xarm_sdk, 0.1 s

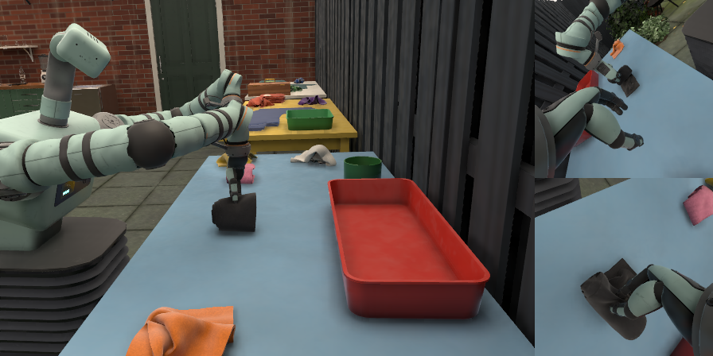R 552 -17 71, 7 -59 -80, -11 79 -60, 5, tips 13 24 105, 18 41 105, 4 43 106. L 511 255 152, 0 0 -100, -21 98 0, 50, tips 13 -8 105, 18 -71 105, 3 -71 105. Base. Camera 700 -1008 425, -6 96 -29, 100 5 -4
right.set_servo_cartesian([552.0, -16.6, 70.8, -143.2, -0.2, -172.5])
right.set_gripper_position(56)
right.move_thumb(12.6, 24.0, 105.3)
right.move_index(18.0, 41.0, 105.1)
right.move_middle(3.6, 42.8, 105.9)
left.set_servo_cartesian([511.3, 254.6, 152.4, 179.9, 0.2, -167.7])
left.set_gripper_position(525)
left.move_thumb(12.6, -8.2, 104.7)
left.move_index(17.7, -70.5, 105.4)
left.move_middle(3.4, -70.7, 105.2)
base.move(0.0, 0.0, 0.0)

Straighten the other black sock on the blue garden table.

right.set_servo_cartesian([549.8, -2.9, 68.0, -134.9, 0.1, -171.3])
right.set_gripper_position(0)
right.move_thumb(13.8, 40.0, 100.9)
right.move_index(16.9, 33.6, 102.3)
right.move_middle(3.9, 38.2, 103.7)
left.set_servo_cartesian([511.2, 254.6, 152.5, 179.9, 0.2, -167.7])
left.set_gripper_position(524)
left.move_thumb(12.9, -8.2, 104.9)
left.move_index(17.7, -70.7, 105.4)
left.move_middle(3.5, -70.3, 105.2)
